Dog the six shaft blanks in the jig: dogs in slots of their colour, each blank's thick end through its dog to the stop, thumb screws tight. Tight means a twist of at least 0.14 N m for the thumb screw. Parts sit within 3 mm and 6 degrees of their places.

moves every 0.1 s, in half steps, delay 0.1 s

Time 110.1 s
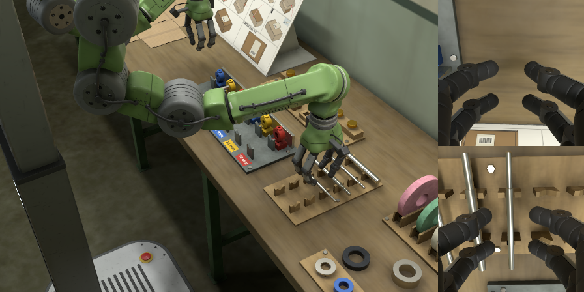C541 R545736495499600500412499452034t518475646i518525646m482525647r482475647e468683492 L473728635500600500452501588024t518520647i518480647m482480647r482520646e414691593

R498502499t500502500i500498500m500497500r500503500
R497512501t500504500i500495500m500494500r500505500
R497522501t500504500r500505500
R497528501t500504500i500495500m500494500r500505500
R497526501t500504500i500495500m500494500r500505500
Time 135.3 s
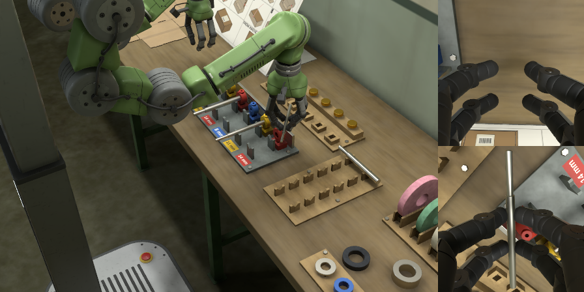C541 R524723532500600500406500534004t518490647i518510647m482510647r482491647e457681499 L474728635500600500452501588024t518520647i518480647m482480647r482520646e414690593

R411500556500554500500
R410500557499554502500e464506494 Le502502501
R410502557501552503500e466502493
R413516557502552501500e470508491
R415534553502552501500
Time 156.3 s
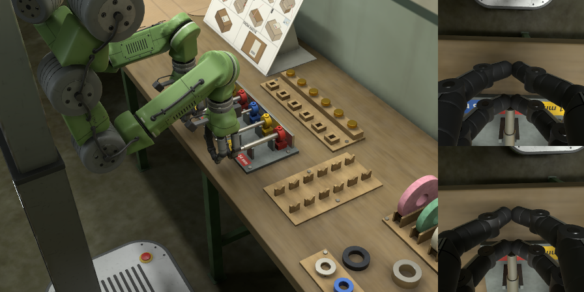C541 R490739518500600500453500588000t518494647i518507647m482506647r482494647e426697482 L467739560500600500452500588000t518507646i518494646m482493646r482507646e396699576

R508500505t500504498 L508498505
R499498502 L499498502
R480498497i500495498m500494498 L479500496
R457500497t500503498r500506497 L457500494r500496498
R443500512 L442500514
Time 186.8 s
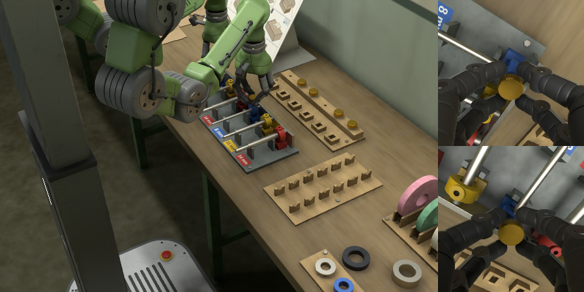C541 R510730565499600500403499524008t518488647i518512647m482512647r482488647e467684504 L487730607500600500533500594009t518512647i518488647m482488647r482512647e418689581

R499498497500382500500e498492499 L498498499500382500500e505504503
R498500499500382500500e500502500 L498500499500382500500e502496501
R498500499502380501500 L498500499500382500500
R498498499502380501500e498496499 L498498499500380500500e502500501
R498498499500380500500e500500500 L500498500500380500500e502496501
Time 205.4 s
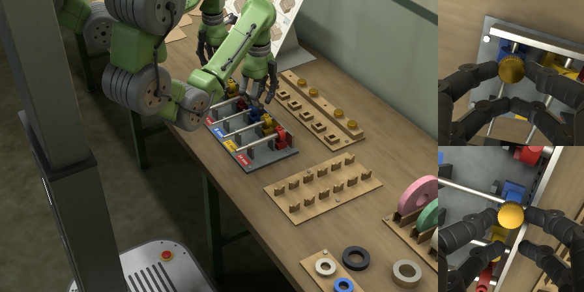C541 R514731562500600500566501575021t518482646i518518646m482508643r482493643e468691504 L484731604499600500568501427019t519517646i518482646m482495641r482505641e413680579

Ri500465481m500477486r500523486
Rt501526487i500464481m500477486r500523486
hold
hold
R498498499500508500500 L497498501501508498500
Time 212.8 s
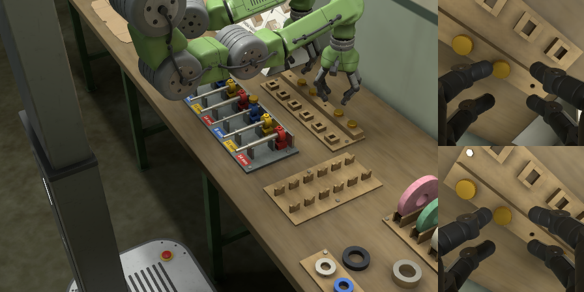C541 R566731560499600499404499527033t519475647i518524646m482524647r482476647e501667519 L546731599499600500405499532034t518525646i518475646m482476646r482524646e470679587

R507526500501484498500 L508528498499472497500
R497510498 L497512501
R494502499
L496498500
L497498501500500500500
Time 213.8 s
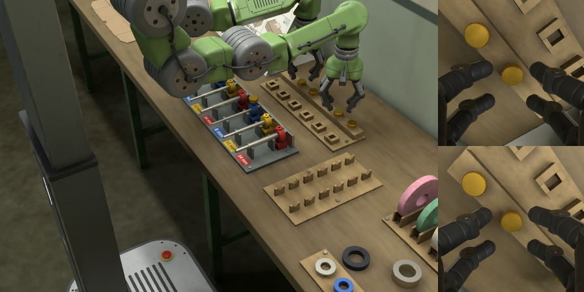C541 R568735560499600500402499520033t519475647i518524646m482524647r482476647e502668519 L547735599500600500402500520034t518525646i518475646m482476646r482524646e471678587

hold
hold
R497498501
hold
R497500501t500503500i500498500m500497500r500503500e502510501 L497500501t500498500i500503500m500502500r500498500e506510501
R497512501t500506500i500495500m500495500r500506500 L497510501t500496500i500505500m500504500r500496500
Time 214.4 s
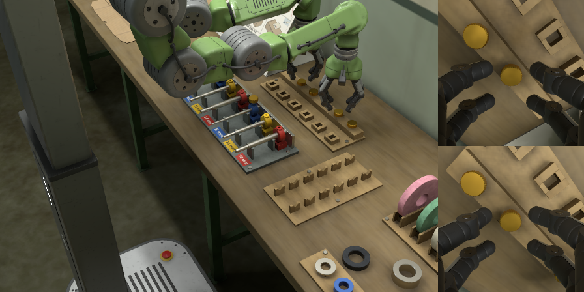C541 R568735560500600500402500520032t519476647i518524646m482524647r482476647e502669519 L547735598500600500402500520033t518524646i518476646m482476646r482524646e471680587

R497522501 L497522501t500496500m500504500
R499524502t500506500i500495500m500495500r500506500 L499526502t500496500i500505500m500504500r500496500
R497528501t500506500i500495500m500495500r500506500 L497526501t500496500i500505500m500504500r500496500
R496520500t500505500i500495500m500495500r500506500 L496518500t500496500i500505500m500504500r500496500
R498510499501500498500t500506500i500495500m500495500r500506500 L496510500t500496500i500505500m500504500r500496500
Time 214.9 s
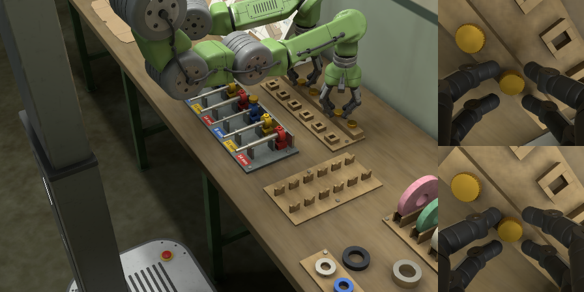C541 R568741561499600499402499520015t519485647i518517647m482516647r482485647e502672520 L547741599500600500402500520019t518518646i518483647m482482646r482518646e471681587

Rt500505500i500495500m500495500r500506500 L497504501t500496500i500505500m500504500r500496500
Rt500505500i500495500m500495500r500506500 Lt500496500i500505500m500504500r500496500
Rt500505500i500495500m500495500r500506500 Lt500496500i500505500m500504500r500496500
R497498501t500505500i500495500m500495500r500506500 Lt500496500i500505500m500504500r500496500
Rt500504500i500495500m500495500 Lt500496500i500505500m500504500r500496500
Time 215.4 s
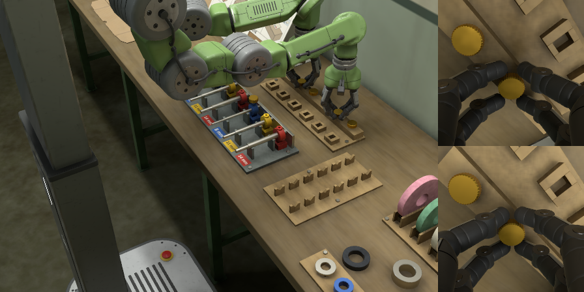C541 R568742561500600500402500520001t519493647i518510647m482510647r482492647e502672520 L547742599500600500402500520006t518512646i518490647m482488646r482512646e471681587

Rt500501500i500495500m500495500 Lt500496500i500505500m500505500r500496500
Rt500504498i500495498m500495498r500507497 Lt500496500i500505500m500505500r500496500
Rt500512494i500485492m500485492r500517491 Lt500496500m500505500r500496500
Rt500518491i500477487m500477487r500525486 Lt500496500m500505500r500495500
Rt500514493i500482490m500481490r500520489 Lt500497498i500506497m500505498r500496498
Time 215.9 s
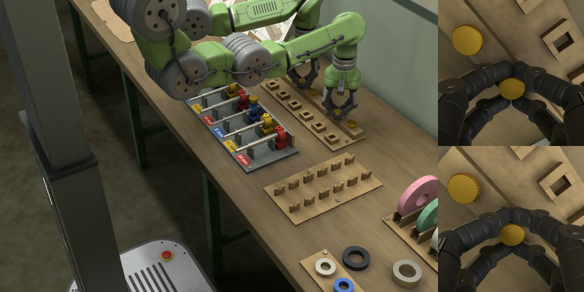C541 R568742561500600500402500520000t519496646i518507646m482506646r482495647e502672520 L547742599500600500402500520000t518507647i518494648m482493647r482508647e470681587

Ri500482491 Lt500490495i500516492m500515493r500485493
Lt500483491i500525486m500524486r500477487
Lt500481490i500527484m500526485r500474485
hold
hold
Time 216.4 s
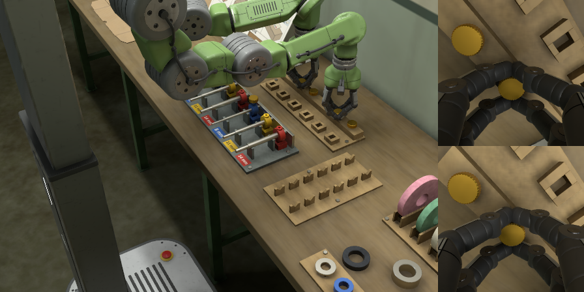C541 R568742561500600500402500520000t519496646i518507646m482506646r482496647e502672520 L547742599500600500402500520000t519506646i518495647m482496646r482506646e470681587

R498490499 L496490500
R498480499 L496480500
R496462500 L497460501
R493444500500496500500 L496444500500498500500
R482424498500474500500t499514493i500481490m500481490r500520489 L482424498500488500500
R466418493500446500500 L464420497500476500500
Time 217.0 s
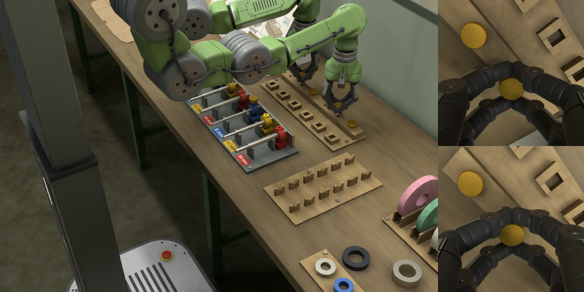C541 R567733561500600500401500517000t519496646i518507646m482506646r482496647e501669519 L547733599500600500402500519000t519505646i518495647m482496646r482506646e470681587

R448444489499414502500t500515492i500478488m500478488r500523487 L447444495500460500500
R435478488499392502500t500517490i500476486m500476486r500525485 L432476493499450502500
R430498487499382502500t500518490i500475485m500475485r500526484 L427496492499446502500
R430500487499378502500 L427500492501444503500
R433500487499378502500i500475486 L429502493501444503500
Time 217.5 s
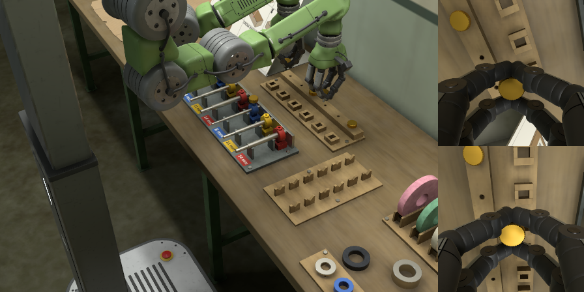C541 R553723558500600500423500436000t519496646i518507646m482506646r482496646e488666513 L532723597501600500402501480000t519505646i518495647m482496646r482506646e458688586

R433500487499380502500m500475486e454526476 L429502493499444502500
R433498487500380500500 L426500494499444502500
R430498487500380500500 L427498492501444503500
R430500487499380502500e456534475 L427500492501444503500
R431498486499380502500e461548476 L427500492499446502500
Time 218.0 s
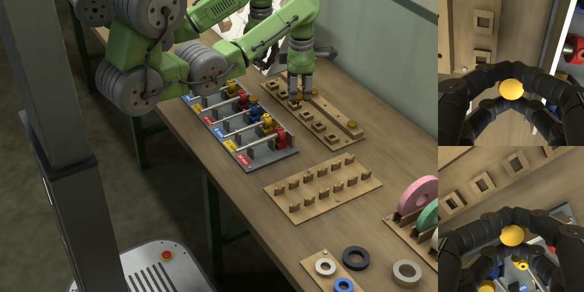C541 R535723554501600500522500402000t519496646i518507646m482506646r482496646e474671505 L513723596500600500425500434000t519505646i518495647m482496646r482506646e440689583

R433500487499380502500 L429500493499446502500
R435498488499382502500e460506470 L433500494500446500500
R444500488499402502500e468506475 L443502493502456501500
R459500491499426502500 L457500494501468503500
R479504496499458502500 L476504497499482502500
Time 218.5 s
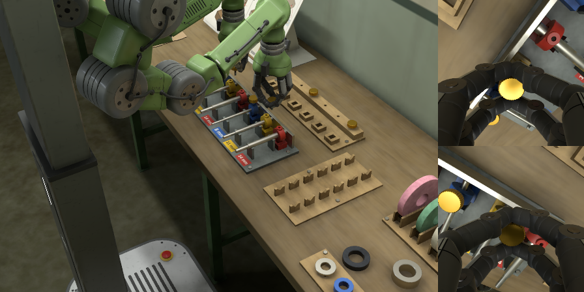C541 R519723551501600500594499465000t519496646i518507646m482506646r482496646e464675498 L496723594500600500461500408000t519505646i518495647m482496646r482506646e425689581

R494510499 L491510499
L500506500
R498502499
hold
R497498498
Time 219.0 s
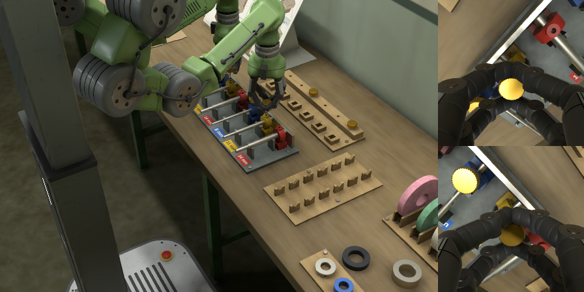C541 R518725551500600499597500476000t519496646i518507646m482506646r482496646e464675498 L495725594500600499466499406000t519505646i518495647m482496646r482506646e424690581

L497500498
R498504499 L498504499
R498510499 L501508498
R498510499 L499510497
R498506499 L499508497
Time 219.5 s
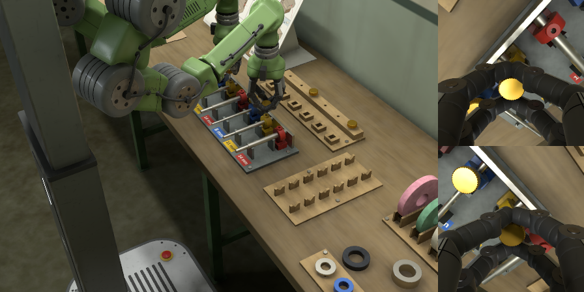C541 R518726551500600499597500476000t519496646i518507646m482506646r482496646e464676498 L495726593500600500466499406000t519505646i518495647m482496646r482506646e424691581

R498506499 L498506499
R498506499 L498504499
hold
L498502499
hold
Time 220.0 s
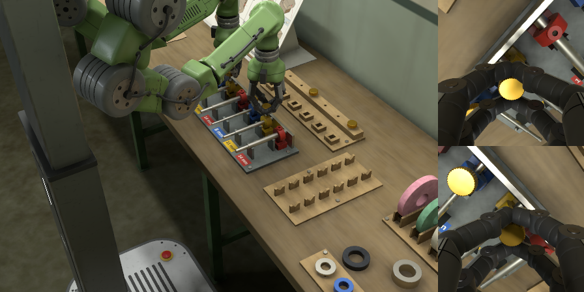C541 R518728551500600499597500476000t519496646i518507646m482506646r482496646e464677497 L495728593500600500465499406000t519505646i518495647m482496646r482506646e424692581

hold
hold
hold
hold
hold
hold
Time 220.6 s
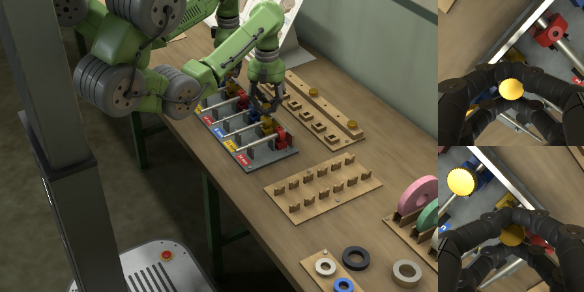C541 R518728551500600499597500476000t519496646i518507646m482506646r482496646e464677497 L495728593500600499465499406000t519505646i518495647m482496646r482506646e424692581

R497504501 L498504499
R497508501 L498510499
R498510499 L498510499
R498506499500508500500 L500506500501506498500
R498502499500548500500 L498504499500546500500
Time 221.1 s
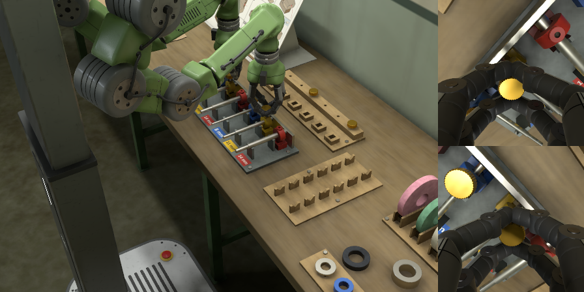C541 R518730551500600499597500474000t519496646i518507646m482506646r482496646e464678497 L495730593500600500464500407000t519505646i518495647m482496646r482506646e424693581

R498500499500590500500 L497502498500590500500
R498500499501612498500 L498502499500614500500
R498500499501616498500 L498502499500620500500
R498500499500616500500 L498502499500620500500
R498500499500616500500 L498502499500618500500
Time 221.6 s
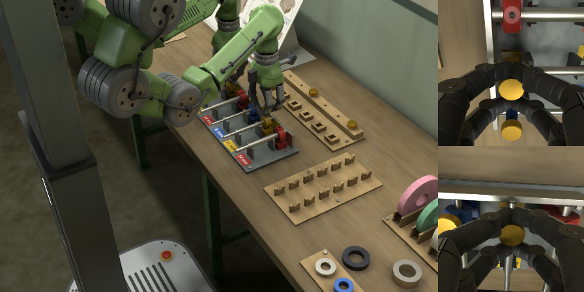C541 R518730551500600500536500407000t519496646i518506646m482506646r482496646e464682498 L495730593500600500403500475000t519505646i518495647m482496646r482506646e423690581

R498500499500616500500 L498502499500618500500
R498500499500616500500 L498502499500618500500e492478497
R498500499500616500500 L498502499500618500500
R498500499500616500500 L498502499500618500500
R498500499500616500500 L497502501500618500500
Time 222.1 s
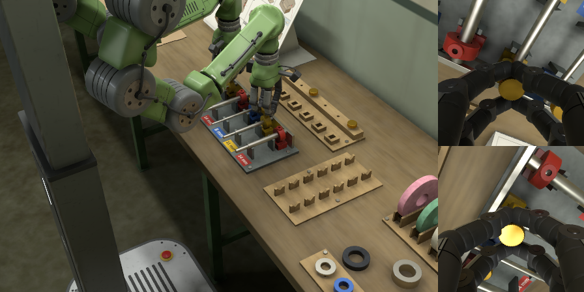C541 R518730551500600500436500423000t519496646i518506646m482506646r482496646e465687499 L495730593500600500432500573000t519505646i518495647m482496646r482506646e422685580

R498500499500618500500 L497502501500618500500
R498500499500618500500 L497502501500618500500
R498500499499616502500 L498502499500618500500
R498500499499616502500 L498502499500620500500e494476499
R498500499498618499500 L498502499500620500500
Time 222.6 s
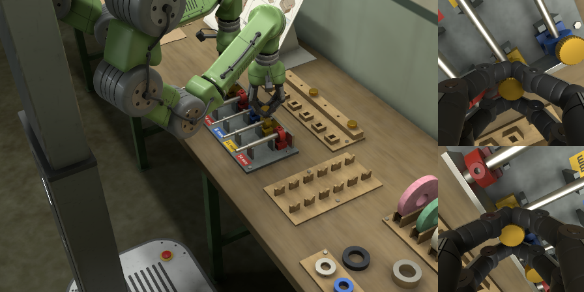C541 R518730551499600500402500518000t519496646i518506646m482506646r482496646e466692500 L495730593499600500532500595000t519505646i518495647m482496646r482506646e421680580

R498500499498616499500 L497502501498618499500
R497500501500616500500 L497502501498618499500
R498500499500616500500 L498502499501618498500e496494500
R498500499500616500500 L498502499501618498500e498504499
R500500500500616500500 L498502499500618500500
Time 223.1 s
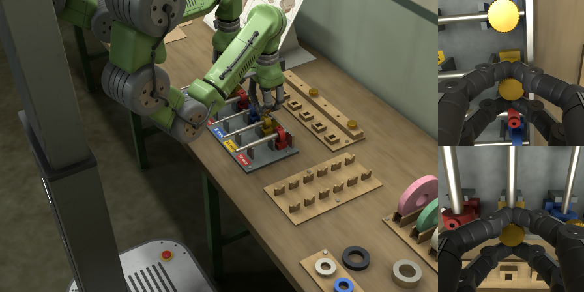C541 R518730551500600500468500595000t519496646i518506646m482506646r482496646e467695501 L495730593500600500598500517000t519505646i518495647m482496646r482506646e420677580

R497500501500616500500 L498502499500618500500e500502500
R497500501500616500500 L498502499500618500500
R498500499500618500500 L498502499500618500500e498502499
R498500499500616500500 L497502498500618500500e500506500
R498500499500616500500 L498502499498618499500
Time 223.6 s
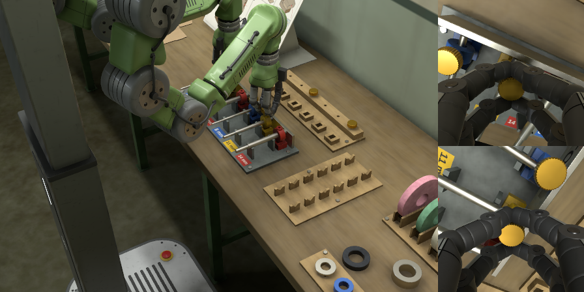C541 R518730551499600500567501574000t519496646i518506646m482506646r482496646e467695501 L495730593500600500562500422000t519505646i518495647m482496646r482506646e420677580

R498500499500616500500 L498502499500618500500e500504500
R498500499501616498500 L498502499500616500500
R498500499499604497500 L498502499500606500500
R498500499498592499500 L498502499500592500500
R498500499500574500500e498490499 L498502499500576500500
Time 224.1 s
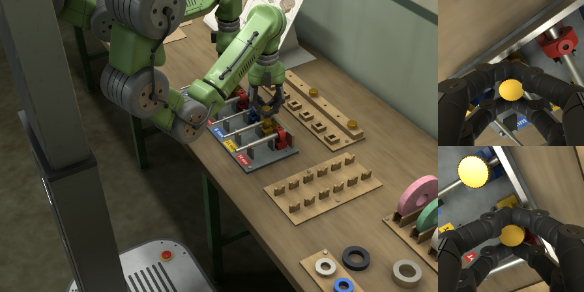C541 R518730551500600499599500487000t519496646i518506646m482506646r482496646e467695501 L495730593500600500470500405000t519505646i518495647m482496646r482506646e420675580

R498500499500544500500 L497502498500544500500
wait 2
L498502499
Rt499517491i500476487m500476487r500525486 Lt500484491i500526485m500523486r500476487
Rt499509495i500485492m500484492r500515491 Lt500490495i500517491m500514492r500485492
Rt499498499i500498498m500498498r500501498 Lt500501499i500502497m500501498r500498498
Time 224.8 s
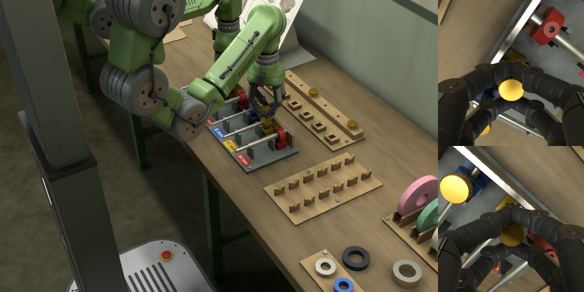C541 R518730551500600499595500468000t519496646i518506646m482506646r482496646e467694500 L495730593500600500452500412000t519505646i518495647m482496646r482506646e419673580

Rt500492500i500505500m500505500r500492500 Lt500506501i500493500m500493501r500505501
Ri500506501m500505501 Lt500506501m500493501r500505501
Rt500494501i500505501 Li500494501m500494501
Rr500495501 Li500496501m500495501
Rt499497501m500501500r500496501 Li500498500m500498500
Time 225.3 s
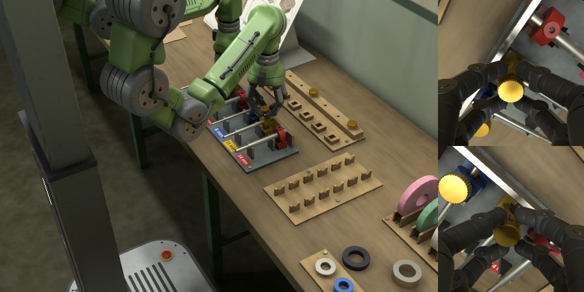C541 R518730551500600499595500468008t519488646i518512646m482511647r482489646e466694500 L495731593500600500453500412008t519512647i518488647m482488647r482511647e419674580

R498498499501486498500t499499501 L498498499500486500500r500501500
R498500499500444500500t500501500r500500501 L498498499500442500500i500501500
R498500499502404501500r500501500 L498498499500402500500i500501500e504526500
R498498499502384501500 L497500501500384500500
R500498500500382500500 L498500499500382500500
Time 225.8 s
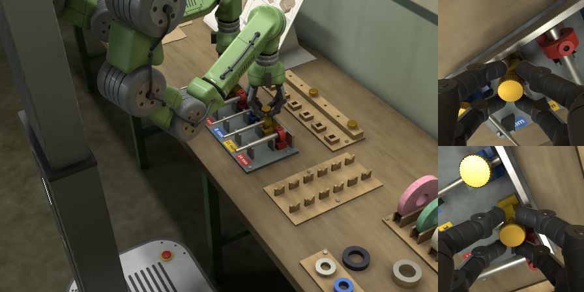C541 R518730551500600500597500526008t519488647i518512646m482512647r482488647e466692500 L495731593500600500510500400008t519512647i518488647m482488646r482512647e420678580

R498498499500382500500e502490501 L498498499500380500500e503512499
R498500499500382500500 L498498499500380500500
R498498499500382500500 L497498501502380501500
R498498499500382500500 L498500499502380501500
R498498499500382500500 L498500499500382500500
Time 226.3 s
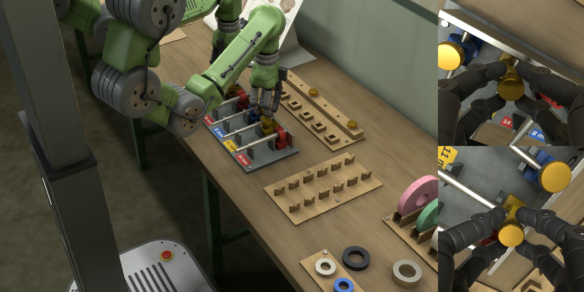C541 R518730551500600500523500597008t519488647i518512646m482512647r482488647e465689499 L495730593500600500593500463008t519512647i518488647m482488646r482512647e421682580

R498500499500382500500 L498498499500382500500
R498498499500382500500 L498498499500380500500
R498500499500382500500 L498498499500380500500
R498498499500382500500 L498498499500380500500
R498498499500382500500 L498500499500380500500
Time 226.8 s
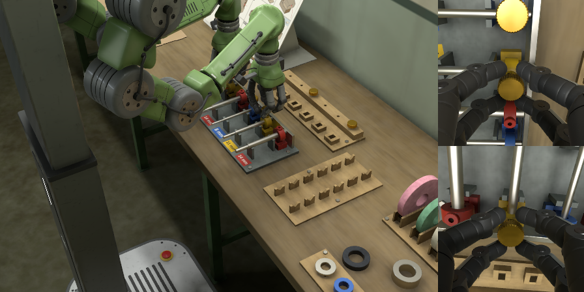C541 R518730551500600500425500566008t519488647i518512646m482512647r482488647e464684498 L495730593500600500576500565008t519512647i518488647m482488646r482512647e421687580

R498498499500382500500 L500500500500380500500
R498498499500382500500 L498498499499382502500
R498498499500382500500e498492499 L498498499499382502500e504502500
R498498499500380500500 L498500499500380500500
R498498499500380500500e500496500 L498498499502380501500e502498501
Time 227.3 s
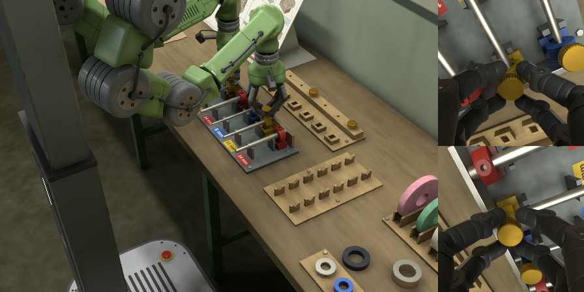C541 R518730551500600500406500466008t519488647i518512646m482512647r482488647e464681498 L495730593500600500478500598008t519512647i518488647m482488646r482512647e423691581

R497500501500382500500e500502500 L498498499500380500500e502494501
R499498502502382501500 L498498499500380500500
R498500499500382500500 L498500499500380500500
R499498497500382500500 L500498500500382500500
R498498499500382500500 L498498499500382500500
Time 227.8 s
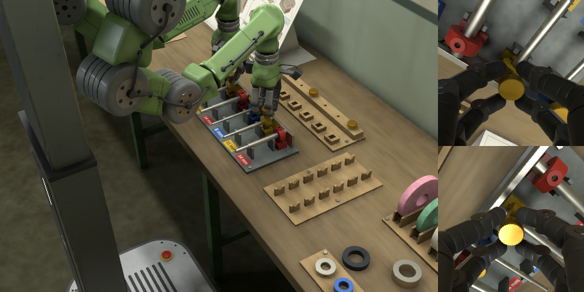C541 R518730551500600500486500401008t519488647i518512646m482512647r482488647e464678497 L495730593500600500403500526008t519512647i518488647m482488646r482512647e423692581

R498498499500382500500 L498498499500380500500
R498498499500382500500e500498500 L498498499500380500500
R498500499500382500500 L497500501500380500500
R498498499502382501500e500504500 L498500499500380500500
R497498501502382501500 L498498499500382500500
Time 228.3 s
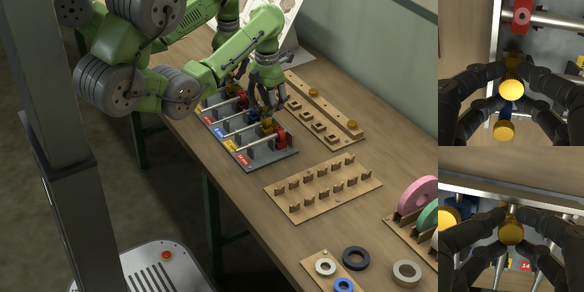C541 R518730551500600500580500440008t519488647i518512646m482512647r482488647e463676497 L495730593500600500433500426008t519512647i518488647m482488646r482512647e424695581

R498498499500396500500 L498498499500396500500
R498498499500438500500 L498498499500438500500
hold
R498500499500498500500
hold
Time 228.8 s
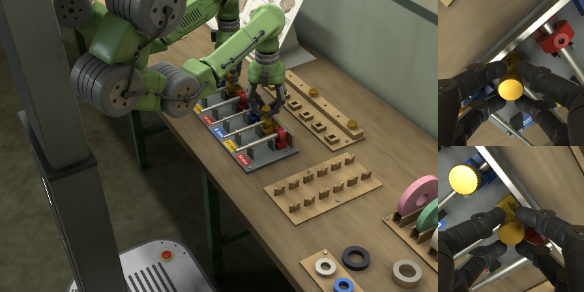C541 R518730551500600500599500485008t519488647i518512646m482512647r482488647e463675497 L495730593500600500475500403008t519512647i518488647m482488646r482512647e424695581

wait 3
R498500499
hold
hold
Rt500501500i500499500m500499500r500501500 L497498501t500498500i500501500m500501500r500499500
R498498499t500505500i500495500m500495500r500505500 L497496501t500494500i500505500m500505500r500495500
hold
R498498499t500505500i500495500m500495500r500505500 Lt500494500i500505500m500505500r500495500
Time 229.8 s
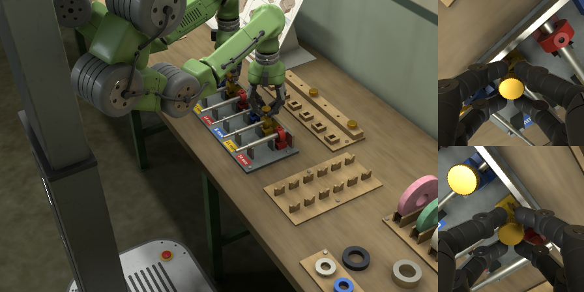C541 R518730551500600500599500485001t519492647i518509647m482509647r482491647e463675497 L495729593500600500475500403000t519507647i518491647m482491647r482509647e424695581

Rt500504500i500495500m500495500r500505500 Li500505500m500505500r500495500
R498498499500508500500t500508496i500490495m500489495r500511495 L498498499500508500500t500493497i500509496m500508497r500491496
R498500499500548500500t500515492i500479489m500479489r500521489 L498500499500548500500t500483491i500523488m500522488r500477488
R498500499500590500500t500520489i500472484m500472483r500528483 L498500499500592500500t499478487i500531481m500530482r500470481
R500498500498612499500t500520489i500472483m500471482r500529483 L498498499500614500500t499474484i500536475m500535476r500465476
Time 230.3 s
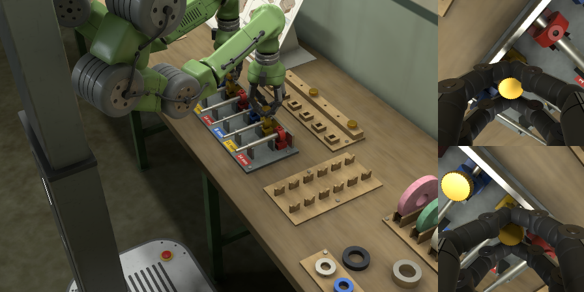C541 R518730551499600500589500454000t519495646i518505646m482505646r482495646e463677497 L495730593500600500444500417000t519504646i518494647m482495646r482505646e424694581

R498498499498618499500t500522487i500469480m500468479r500531480 L498498499500618500500
R498498499501618498500t499524485i500467477m500465476r500533477 L498498499500620500500m500533477
R498498499501618498500t499525485i500466477r500534477 L498498499498620499500
R498498499500618500500 L498498499498620499500
R498498499500618500500 L497498501501618498500
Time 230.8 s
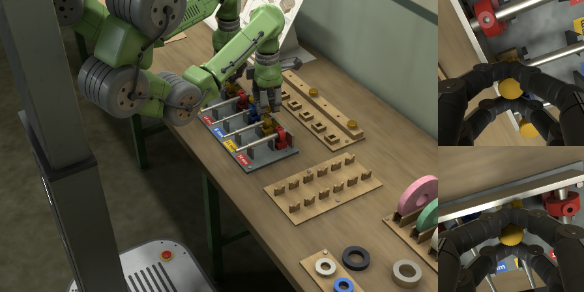C541 R518730551500600500502500400000t519496646i518505646m482505646r482496646e464682498 L495730593499600499401499511000t519503646i518494647m482496646r482505646e423689581

R498498499498618499500 L498498499501618498500
R498498499498618499500 L498498499500620500500
R498498499500620500500 L498498499500620500500
R498498499500620500500 L497498501500620500500
R498498499500618500500 L498498499500618500500
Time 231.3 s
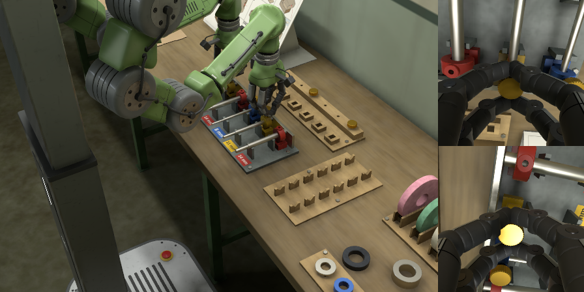C541 R518730551499600500412499452000t519496646i518505646m482505646r482496646e465687499 L495730593500600500463500593000t519503646i518494647m482496646r482505646e421685580

R498498499498618499500 L498498499500620500500
R498498499498618499500e503506502 L497498498500620500500
R498498499500618500500 L498498499500618500500
R498498499501618498500 L498498499498620499500
R498500499500618500500 L498498499498620499500
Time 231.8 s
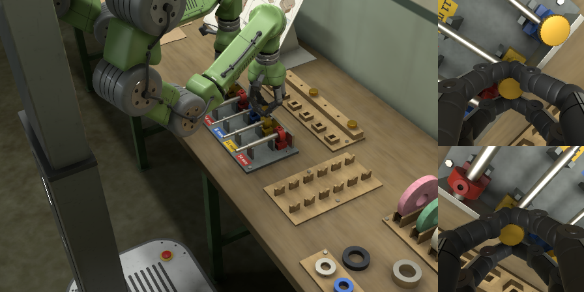C541 R518730551500600500416500554000t519496646i518505646m482505646r482496646e466691499 L495730593499600500565501576000t519503646i518494647m482496646r482505646e420679580

R498498499500618500500 L497498501501620498500
R498498499500618500500 L497498501501620498500
R498498499500618500500 L497498498500620500500e498494499
R498498499500618500500 L497498498500618500500e502504501
R498500499500618500500 L498498499500620500500
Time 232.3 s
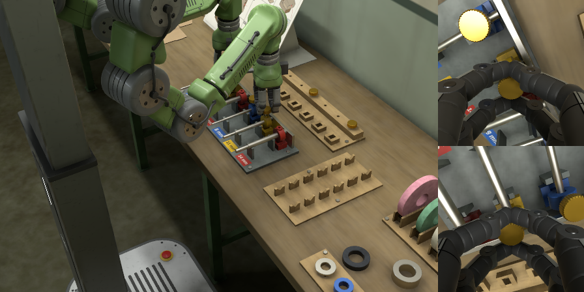C541 R518730551500600500507500600000t519496646i518505646m482505646r482496646e467695501 L495730593500600500598500478000t519503646i518494647m482496646r482505646e420677580

R498498499500618500500 L498498499498620499500e500500500
R498498499500618500500 L498498499498620499500
R498498499500618500500 L498498499500620500500e500502500
R498498499500618500500 L498498499500620500500e502506501
R497498498500618500500 L498498499500618500500
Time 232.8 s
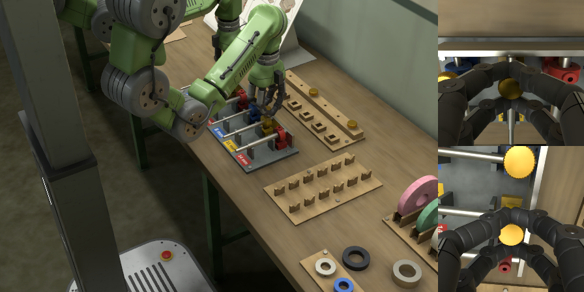C541 R518730551500600500591500541000t519496646i518505646m482505646r482496646e467695501 L495730593499600500525500403000t519503646i518494647m482496646r482505646e420677580

R497498498498616499500 L498498499500616500500
R498498499498610499500 L498498499498610499500e497470501
R498498499501572498500 L498498499498574499500
R498498499501530498500
hold
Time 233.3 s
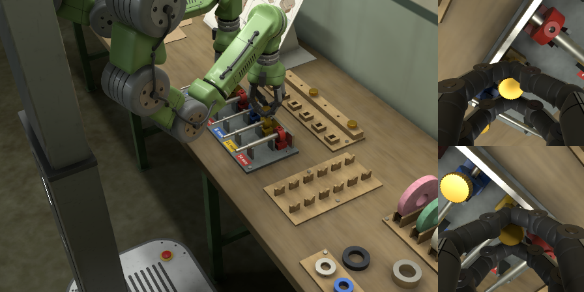C541 R518730551500600500595500468000t519496646i518505646m482505646r482496646e467695500 L495730593500600500452499412000t519503646i518494647m482496646r482505646e419672580

hold
Rt500524485r500533477
Rt500518489i500474483m500473482r500526483 Lt500482489i500528482m500526484r500473483
Rt500505496i500490494m500490494r500509494 Lt500496496i500511494m500509495r500490494
Rt500494500i500505500m500504500r500495500 Lt499507500i500497499m500495500r500504500
Rt500493501i500507501m500507501r500493501 Lt499508500i500494500m500493501r500506500
Rm500506501
